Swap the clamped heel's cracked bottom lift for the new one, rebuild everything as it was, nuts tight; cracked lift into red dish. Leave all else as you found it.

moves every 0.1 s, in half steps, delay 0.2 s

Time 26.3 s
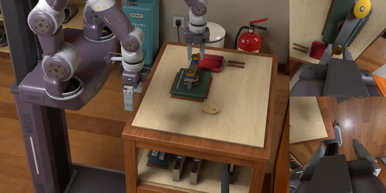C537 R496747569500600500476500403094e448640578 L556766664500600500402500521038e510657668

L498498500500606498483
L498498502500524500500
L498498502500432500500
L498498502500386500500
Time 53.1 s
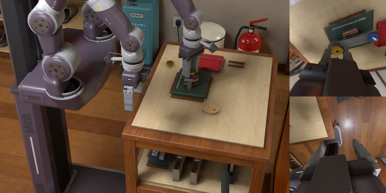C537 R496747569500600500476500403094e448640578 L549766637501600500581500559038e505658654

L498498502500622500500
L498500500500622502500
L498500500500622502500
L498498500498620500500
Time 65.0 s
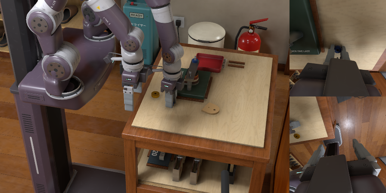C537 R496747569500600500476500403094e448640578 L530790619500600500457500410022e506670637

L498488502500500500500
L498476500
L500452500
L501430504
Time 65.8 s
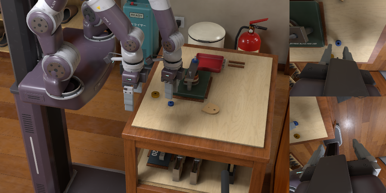C537 R496747569500600500476500403094e448640578 L531774621500600500458500409038e499657645

L549442587
L552464591
L554482594
L552494593
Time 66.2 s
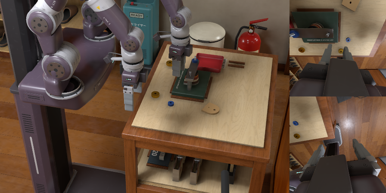C537 R496747569500600500476500403094e448640578 L540760637500600499458500409038e498651657

L552498593
L547502585
L537514569
L525528549
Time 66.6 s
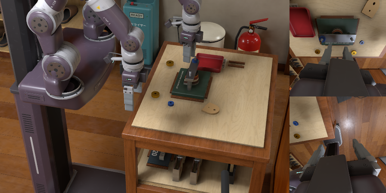C537 R496747569500600500476500403094e448640578 L551758656500600500458500409038e503653665

L512540524
L503546509500500498500
L498536502
L498522502
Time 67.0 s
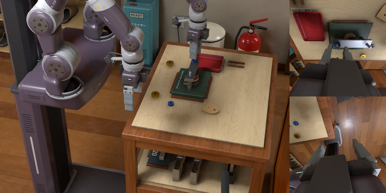C537 R496747569500600500476500403094e448640578 L556765664500600500458500409038e509658668

L498510500
L498502500500500500462
hold
hold
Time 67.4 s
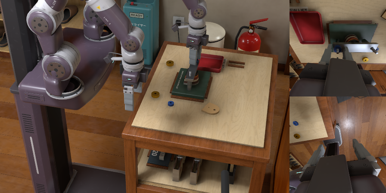C537 R496747569500600500476500403094e448640578 L556769664500600500458500409038e511659668

hold
hold
hold
hold
hold
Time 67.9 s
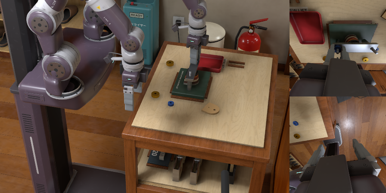C537 R496747569500600500476500403094e448640578 L556769665500600500458500409022e511659668

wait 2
L498486500
L498470500
L495452503500502500500
L494444511500508500500
L489462531500524500500
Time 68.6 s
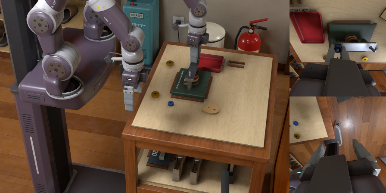C537 R496747569500600500476500403094e448640578 L556765665500600500457500409022e508656668

L480492551500542500500
L472528574500558500500
L469554590500570500500
L468572584502564500500
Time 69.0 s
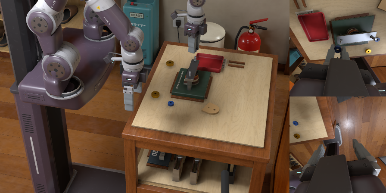C537 R496747569500600500476500403094e448640578 L553760672500600499438500421022e505654673

L475580567502552498500
L484578538502532498500
L491576517502516498500
L495564505
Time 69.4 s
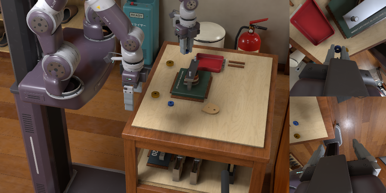C537 R496747569500600500476500403094e448640578 L547776688499600499411499454022e511662682

L498550502
L498534500
L498520498
L498508498
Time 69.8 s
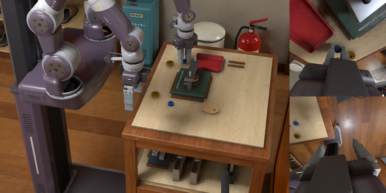C537 R496747569500600500476500403094e448640578 L547789690500600500410500457022e517670683

hold
hold
L498500500500500500516
L498496500
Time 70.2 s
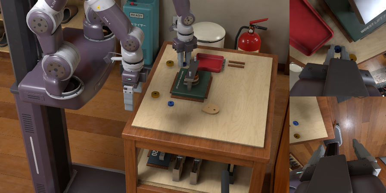C537 R496747569500600500476500403094e448640578 L547790690500600500410500457022e517670683

L498484500
L498468500
L498442498
L499420494500502500500
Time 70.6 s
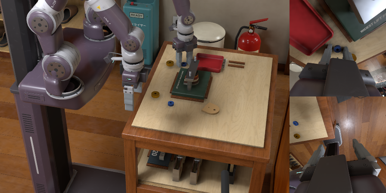C537 R496747569500600500476500403094e448640578 L547789690500600500410500457038e517669683

L502408478500510500500
L505408456500522502510
L508422426500538502500
L512444403500550502500
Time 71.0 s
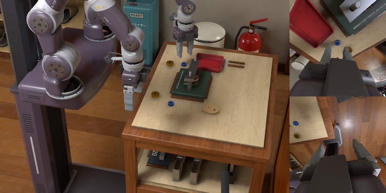C537 R496747569500600500475500403094e448640578 L547772687501600500408501462038e506656678

L514468391498556500500
L514490389498556500500
L512506399498552500500
L509518416498544502500
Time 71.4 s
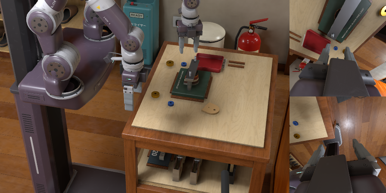C537 R496747569500600500476500403094e448640578 L550762666500600501400500497048e504653667

L505534446498528502500
L502546474498514500500
L499540492
L498526498
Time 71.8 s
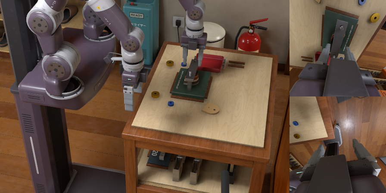C537 R496747569500600500476500403094e448640578 L552767652499600501403499523048e509658661

hold
L498502500500500500460
L498500500500500500460
L498500500500500500460
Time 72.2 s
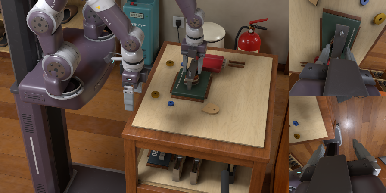C537 R496747569500600500476500403094e448640578 L553772651500600500403500524048e511660660

L498500502500500500490
L498500502500500500490
L498500502500500500490
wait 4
L498484500
L498466500
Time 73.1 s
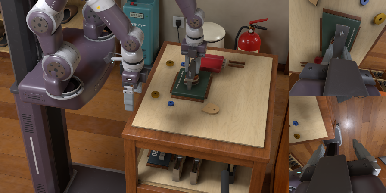C537 R496747569500600500476500403094e448640578 L553772651500600500403500524031e511660660

L498442500
L494426501
L476440508
L453470517
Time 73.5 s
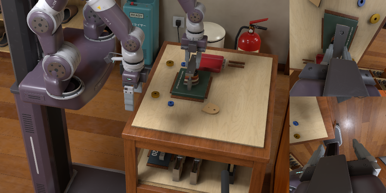C537 R496747569500600500476500403094e448640578 L552762651500600500403500524031e505655661

L429510525
L409544534
L403566537
L408574532
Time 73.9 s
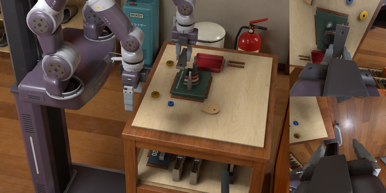C537 R496747569500600500476500403094e448640578 L538764656500600500403500524031e498651664

L431578523
L455578515
L478566509
L491552503
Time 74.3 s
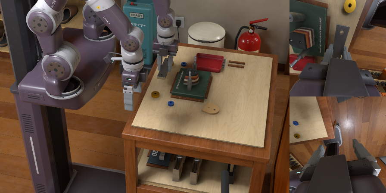C537 R496747569500600500476500403094e448640578 L524781661500600500403500524031e502658665

L498532500
L498518500
hold
hold
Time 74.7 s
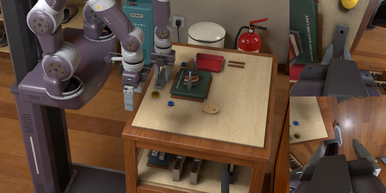C537 R496747569500600500476500403094e448640578 L523790661500600500403500524031e508665664

L500500500
hold
L500502500500500500516
L500500500
L498494500
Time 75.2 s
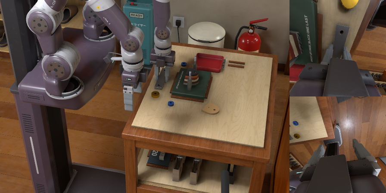C537 R496747569500600500476500403094e448640578 L523790661500600500403500524043e509665664

L498478500
L500458500
L513430494
L532412487500500500522
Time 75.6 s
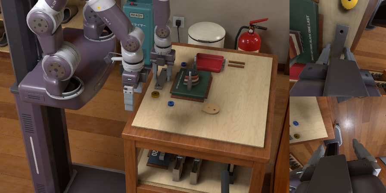C537 R496747569500600500476500403094e448640578 L523787661500600500403500524047e507663664

L565416476
L591434466
L603464462
L601492464
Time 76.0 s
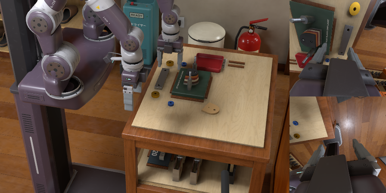C537 R496747569500600500476500403094e448640578 L535769657500600500403500524069e500653664

L575524474
L543548483
L517562493
L504566499
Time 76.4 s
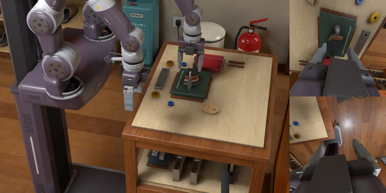C537 R496747569500600500476500403094e448640578 L552773651499600500403499524069e511661660

L500552500
L498534500
L498514500
L498504502500500498460
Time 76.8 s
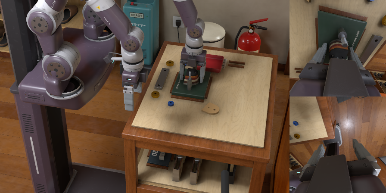C537 R496747569500600500476500403094e448640578 L553784651499600500403499524069e516668659

L498498502500500498460
L498498500500500500460
L498498500500500500490
L498498500500500500490
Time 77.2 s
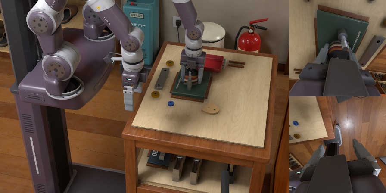C537 R496747569500600500476500403094e448640578 L553785651500600500403500524057e516668659

L498498500500500500490
hold
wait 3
Re489512502 L498488502e487498504
L498472502
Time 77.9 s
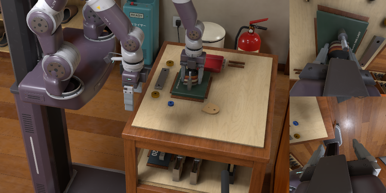C537 R496747569500600500476500403094e448640578 L553785651500600500403500524057e516668659

L498450500
L498430500
L498422500
L500422502
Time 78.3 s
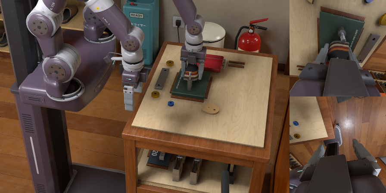C537 R496747569500600500476500403094e447642579 L552775651500600500403500524057e511663660

L504436511
L512456524
L525476545
L534492564
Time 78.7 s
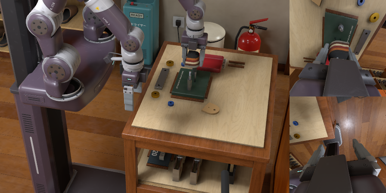C537 R496747569500600500476500403094e447642578 L554762653500600500403500524057e505656663

L543498582
L546502589500500498500
L548508591
L546518591
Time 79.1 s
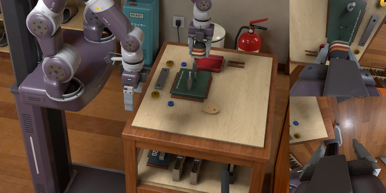C537 R496747569500600500476500403094e447642578 L563761669499600500403500524057e510659671

L542540582
L536560567
L523568544
L512562524
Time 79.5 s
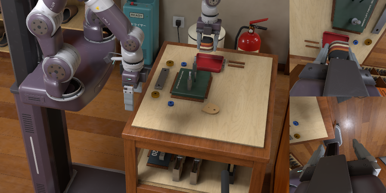C537 R496747569500600500476500403094e447642579 L572770686499600500403499524057e519668679

L502546511
L498528502
L498510498
L498502498
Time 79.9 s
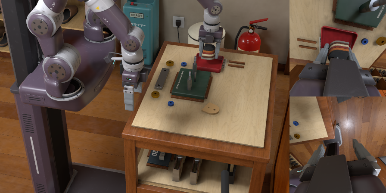C537 R496747569500600500476500403094e447642579 L573780690500600500403500524057e523675682

hold
hold
L500508502
L499518504
L499530504
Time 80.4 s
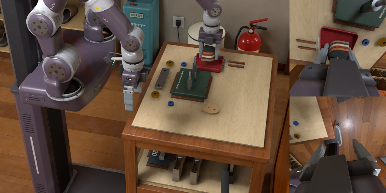C537 R496747569500600500476500403094e447642579 L573781690500600500403500524057e524676682

L498534502
L498528500
L498516500
L498506500
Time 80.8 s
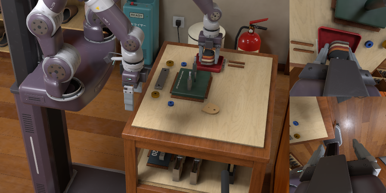C537 R496747569500600500476500403094e447642579 L574788690500600500403500524057e526681682

hold
hold
hold
L498500500498500500510
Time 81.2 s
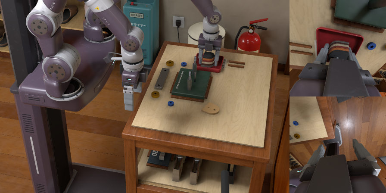C537 R496747569500600500476500403094e447642578 L574789690500600500403500524057e527681682

L498498500498500500509
L498490500
L498476500
L498450498
L498430498
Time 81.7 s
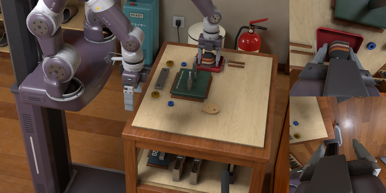C537 R496747569500600500476500403094e447642579 L574788690500600500403500524066e526680683

L498416489500502500500
L496414477500504500500
L496422451500508500500
L494436426500510502504
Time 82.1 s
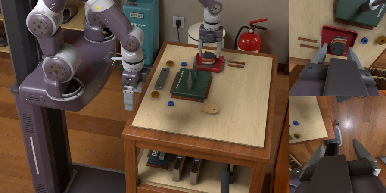C537 R496747569500600500476500403094e447642579 L574773689500600500403500525066e520670680

L493460408500514502500
L492482399500514500500
L493492395500516500500
L491498395500516500500
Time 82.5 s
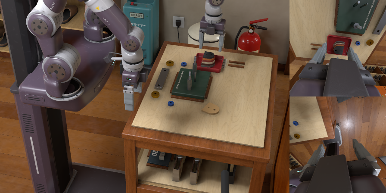C537 R496747569500600500476500403094e447642579 L573762673500600500406500533070e516664671

L491500393498516500500
L491502395498514502500
L493514394498516502500
L493530394498516500500
